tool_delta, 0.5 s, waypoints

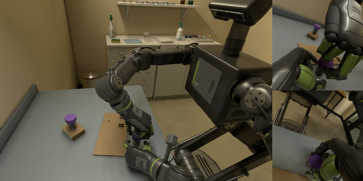R 26 435 401, -6 100 5, 99 7 -15, 33, tips 14 22 124, 24 69 125, 7 70 125, -10 43 55, -22 42 51. L 26 478 394, 1 46 89, 100 1 -2, 32, tips 15 -15 125, 15 -79 126, 6 -43 74, -10 -40 66, -21 -39 59. Base. Camera 1272, 2 53 85, 100 -5 0

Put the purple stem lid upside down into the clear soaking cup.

R500501507500500500485t503527492i498487496m499486495r500499500l501500500 L500500500500500500501t500500500i500500500m500500499r500500500l500500500
